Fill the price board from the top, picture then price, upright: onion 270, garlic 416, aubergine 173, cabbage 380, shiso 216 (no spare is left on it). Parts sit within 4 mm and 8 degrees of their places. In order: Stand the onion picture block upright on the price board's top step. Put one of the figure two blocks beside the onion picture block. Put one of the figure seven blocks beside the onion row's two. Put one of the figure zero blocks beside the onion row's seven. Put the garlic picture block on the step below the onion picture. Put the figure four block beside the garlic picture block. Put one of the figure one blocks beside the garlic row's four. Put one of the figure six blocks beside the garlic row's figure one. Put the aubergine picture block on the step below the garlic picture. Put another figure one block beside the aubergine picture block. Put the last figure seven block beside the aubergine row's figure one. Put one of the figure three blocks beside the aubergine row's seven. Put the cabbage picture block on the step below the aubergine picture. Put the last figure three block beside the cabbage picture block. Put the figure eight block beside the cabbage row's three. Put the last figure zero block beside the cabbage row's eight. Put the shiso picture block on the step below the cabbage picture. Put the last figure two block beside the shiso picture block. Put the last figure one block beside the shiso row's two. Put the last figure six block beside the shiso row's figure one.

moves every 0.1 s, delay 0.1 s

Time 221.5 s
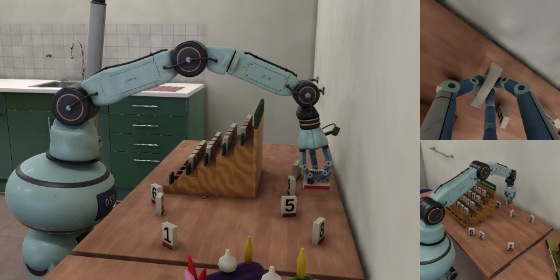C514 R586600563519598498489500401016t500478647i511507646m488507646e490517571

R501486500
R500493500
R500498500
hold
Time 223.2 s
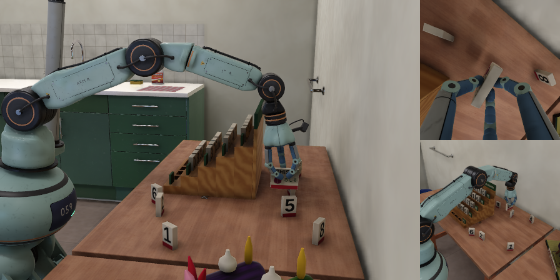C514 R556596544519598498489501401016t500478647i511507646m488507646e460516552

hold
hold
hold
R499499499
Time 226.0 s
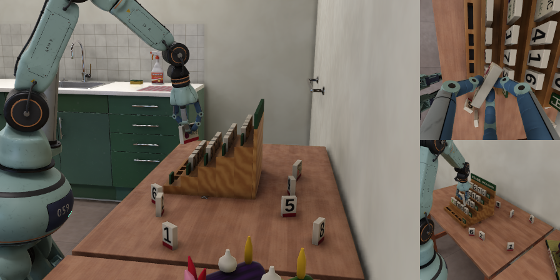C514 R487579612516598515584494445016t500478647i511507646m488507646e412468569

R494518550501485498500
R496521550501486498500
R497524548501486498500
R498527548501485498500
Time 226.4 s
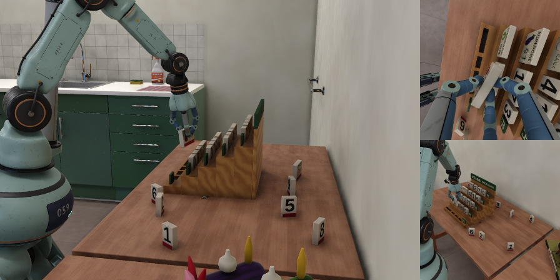C514 R485587631515597518592492462016t500478647i511507646m488507646e420474579

R499528544501486497500
R499529538501488498500
R500528530501490498500
R501523518501494498500
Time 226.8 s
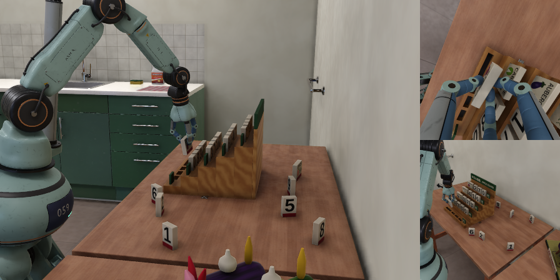C514 R485600648515597521597490480016t500478647i511507646m488507646e427483591

R500518507500497499500
R500509501
hold
R500500499
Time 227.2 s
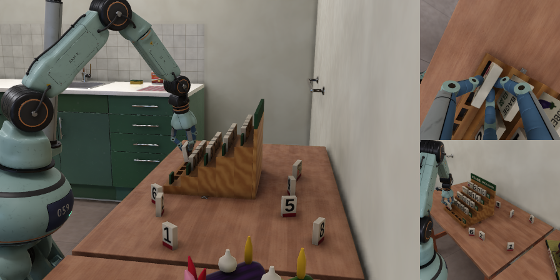C514 R485604650515597522598489483016t500478647i511507646m488507646e429485593

hold
hold
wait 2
R502501501502500502500
R503503501503500504500
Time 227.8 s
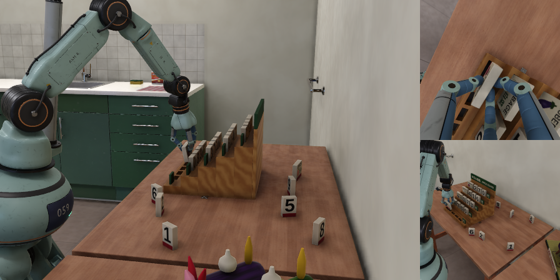C514 R485605650515596522598489483016t500478647i511507646m488507646e429486593

R502505501
R500506500
R498506499
R497505497
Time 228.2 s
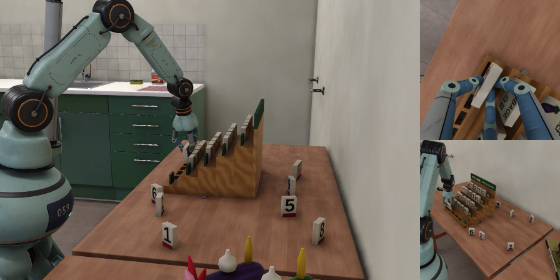C514 R485607650511596524598493483016t500478647i511507646m488507646e431487593

R497504497
R498504498500500501500
R500505500499500503500
R503506501498500505500
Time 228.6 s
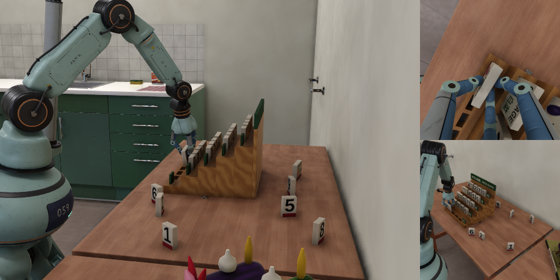C514 R484609650510596524598494483016t500478647i511507646m488507646e432488594

R505507502497500507500
R505505502498500507500
R503503501499500505500
R501502500
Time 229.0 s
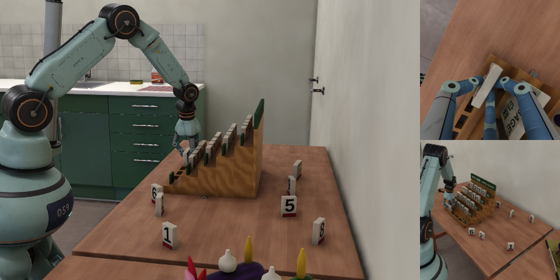C514 R486611650501598521598502483016t500478647i511507646m488507646e435493595

R500501500500500501500
hold
hold
Rt500501499i502500500m498500500
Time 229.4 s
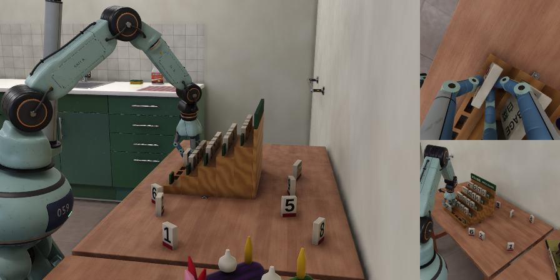C514 R486612650500598521598504483016t500478647i511507646m489507646e436493596

Rt500501500i501500500m499500500
Rt500499500i501500500m499500500
Rt500497500i502501500m498501500
R500500500t500495500i504502500m496502500
R499497500t500487499i515508500m485508500
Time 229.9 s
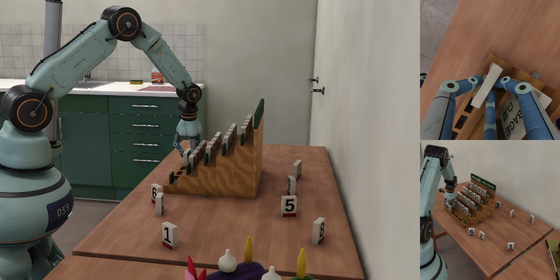C514 R486612650500598521598504483022t500475647i513509646m486509646e436493596

R499490500t500492499i513507500m487507500
R499484499t500498499
R498480495499500500500m496502500
R496479487
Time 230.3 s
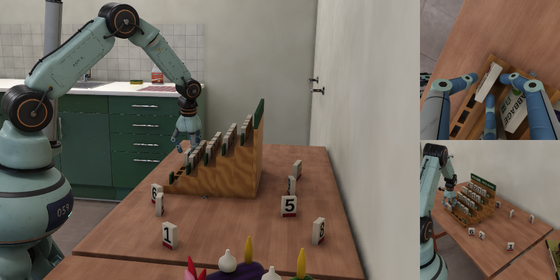C514 R485605649500598520598504483045t500469646i526515646m474515646e433490594

R492481472498500500500
R488484458497499500500
R488488450497499500500
R490491447497499500500
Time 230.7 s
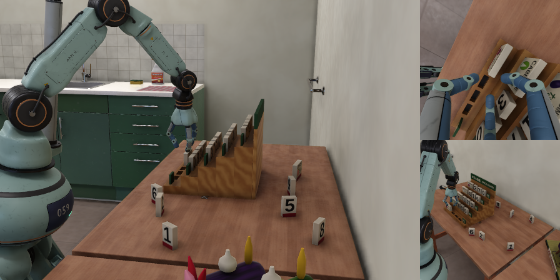C514 R481598633500598517599503483045t500469646i526516646m474515646e427480584

R492495447497499500500
R493497447497499500500
R494498446496499501500
R494499446496498501500
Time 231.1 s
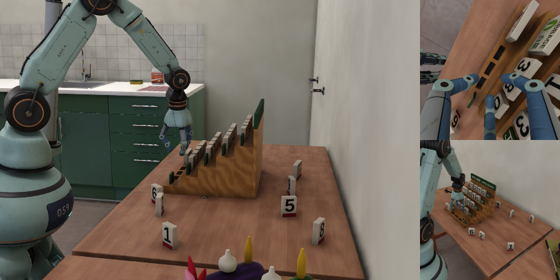C514 R477597607500599513599502485045t500469646i526516646m474515646e422474573

R495501447496498500500
R495502447496499500500
R495504447496499500500
R495505446497498500500
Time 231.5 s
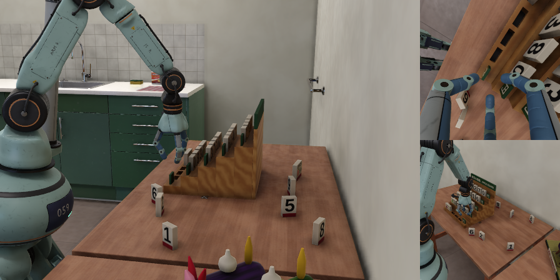C514 R475598587500600509599501487045t500469646i526516646m474515646e419471565

R495506447497499500500
R495506447496499500500
R495508447496499500500
R495508449496499500500
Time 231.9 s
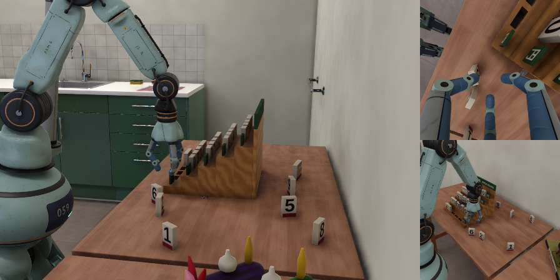C514 R473600563500600505599501489045t500469646i526516646m474515646e418470557

R495508453496499500500
R496507458497499500500
R497506468497499500500
R499504480
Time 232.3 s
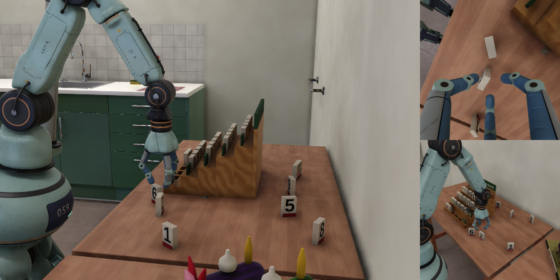C514 R470603545500600501600500490045t500469646i526516646m474515646e419471552

R499502491
R500501497
hold
hold
hold
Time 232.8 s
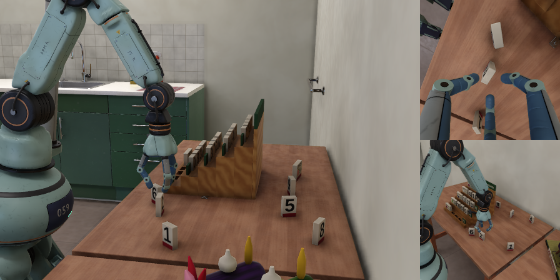C514 R470604543500600500600500490045t500469646i526516646m474515646e419472551

R501507500500499501500
R501514499
R501520499
R501521500
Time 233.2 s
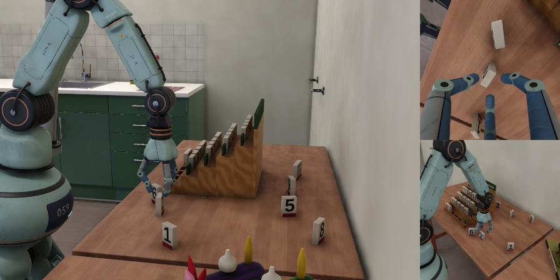C514 R471609542499600500600501491045t500469646i526516646m474515646e424474550

R500518500
R500513500
R500507500
hold
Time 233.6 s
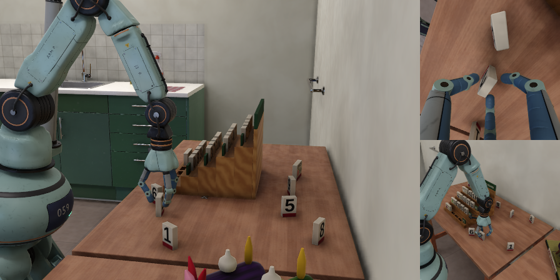C514 R471615542499600500600501491045t500469646i526516646m474515646e428478550

hold
hold
Rt500510500i493495502m507496502
hold
Ri492495501m508495501
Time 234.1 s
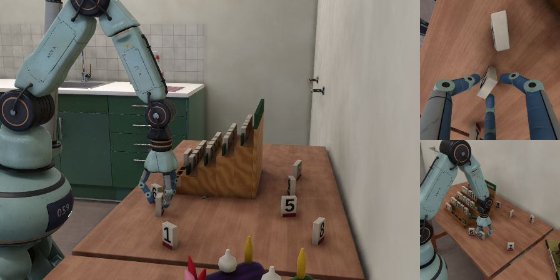C514 R471615542499600500600501491035t500476647i523513648m477513648e428478550

Ri491495499m509494499
Ri493496498
hold
Ri496498498m507496497
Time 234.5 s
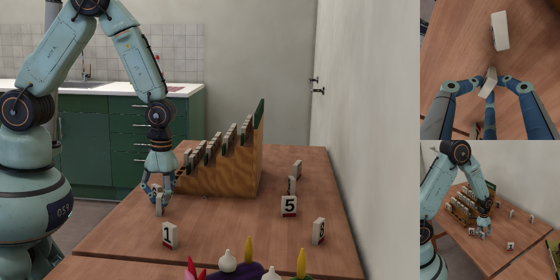C514 R471615542499600500600501491023t500478647i515509647m484509648e428478550

Rt500502500i495498498m509495496
Rt500503499i494497498m510494494
Rt500504499i498499500m510493495
Rt500506498i501500501m508493495
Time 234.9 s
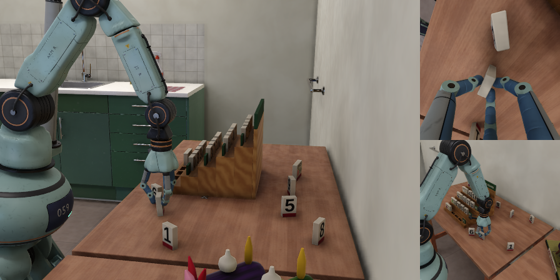C514 R471615542499600500600501491017t500477647i511507646m489508646e428478550

Rt500508497i503501501m505492496
R500499500
R500492500
R501483501
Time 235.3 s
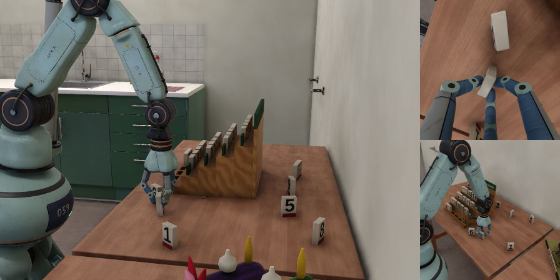C514 R471614542499600500600501491018t500478647i513508647m488508646e427477550

R504474506
R509467514500501499500
R512467526501502498500
R512471536501503498500
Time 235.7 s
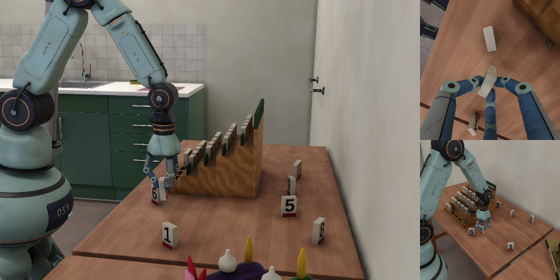C514 R474601548501600501599499490018t500478647i513508647m488508646e419471553

R510477545502503499500
R507484550502503499500
R504491552502503499500
R502495553502503499500
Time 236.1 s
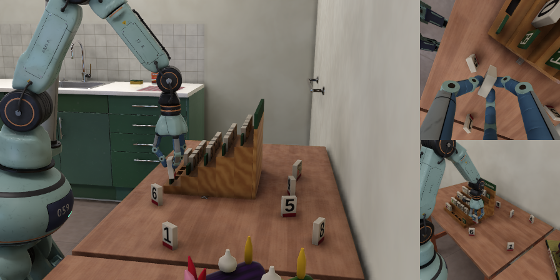C514 R478593569503600502599498485018t500478647i513508647m488508646e415469560

R502498553503503499500
R502500553503502499500
R502502554503502498500
R502504553502503498500
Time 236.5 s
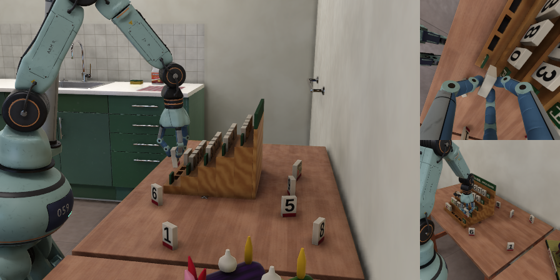C514 R479593593505600505598496481018t500478647i513508647m488508646e417470567

R503506552502503499500
R503507552503503499500
R503509551503502499500
R503511551503502499500
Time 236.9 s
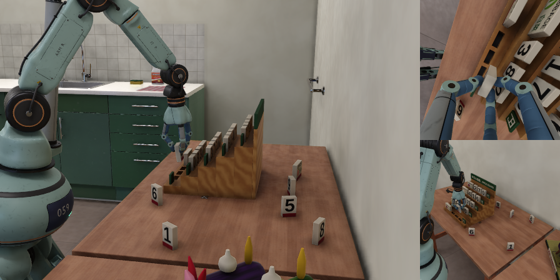C514 R480596616507600507597495477018t500478647i513508647m488508646e422475577

R503514543502502499500
R502516531502502499500
R502516517
R501514506
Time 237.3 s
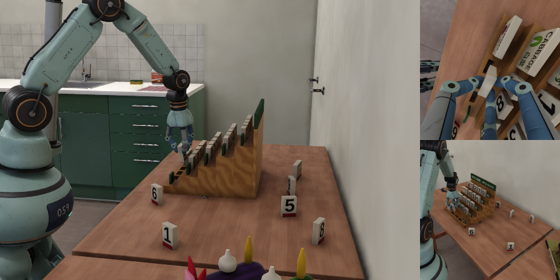C514 R481603630508599509596495474018t500478647i513508647m488508646e427480586

R500508501
hold
hold
hold
hold
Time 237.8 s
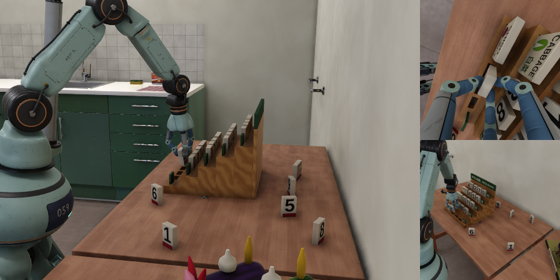C514 R481604630508599509596494474018t500478647i513508647m488508646e427481586

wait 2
R501502500502500501500
R503505499503499501500
R502506499
R500506500
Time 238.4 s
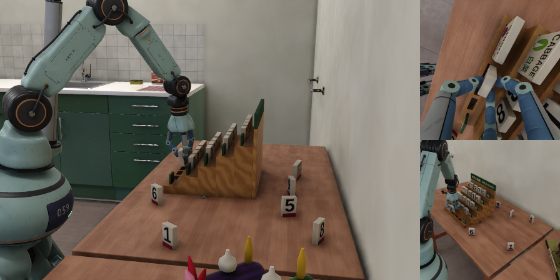C514 R482606630507599512597496475018t500478647i513508647m488508646e429482586

R498505499
R497505498
R497505497
R497505498500500501500
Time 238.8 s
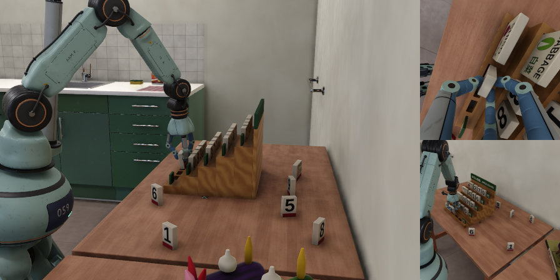C514 R481608630507599512597496475018t500478647i513508647m488508646e429483586

R500505501498501503500
R504505503495501505500
R505506504494500507500t500501499m497499501
R504505503495500508500t500502499m495499502
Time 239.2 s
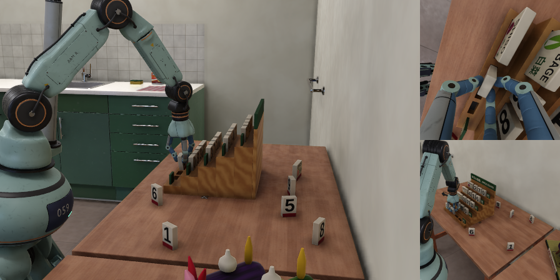C514 R482610630502600508597500474018t500478647i513508647m488508646e433487589

R503503502497501506500m495498502
R502502501t500504498m496497501
R501501500499500501500t500505498m498496500
Rt500506498i501499500m500495499
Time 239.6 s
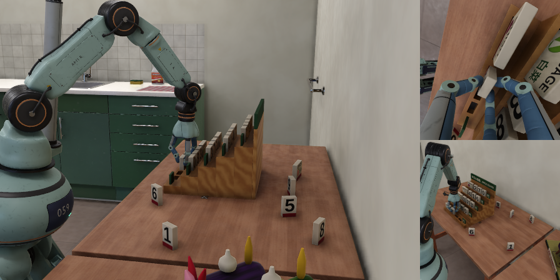C514 R483612630495600504596506474020t500478646i513508647m485509648e435490591

hold
hold
Rt500500501i500499500m501500500
Rt500499500i499500500m499500500
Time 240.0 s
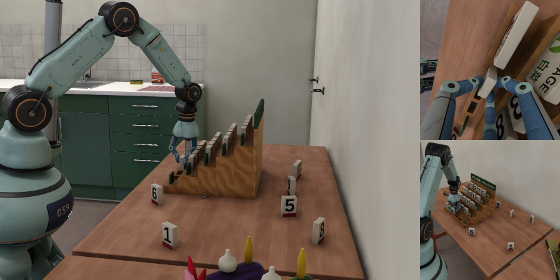C514 R483612630494600503596506474020t500478647i513508647m485509647e435490591

Rt500498500i502501500m498501500
R499500500t500496499i504502500m495502500
Rt500490499i512507500m487507499
R499497501t500491500i512506500m486507499
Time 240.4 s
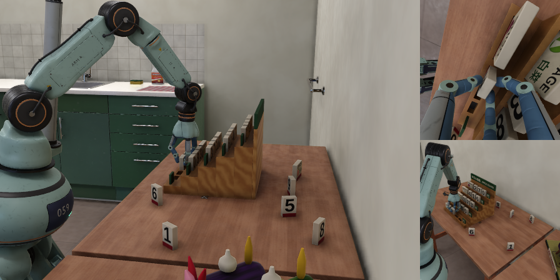C514 R482612630494600503596506474030t500473646i517510647m481511647e435490591

R500490501t500496500m491504499
R500483499m497501500
R497480493500498500500i502501500
R494479484500496500500m501500500
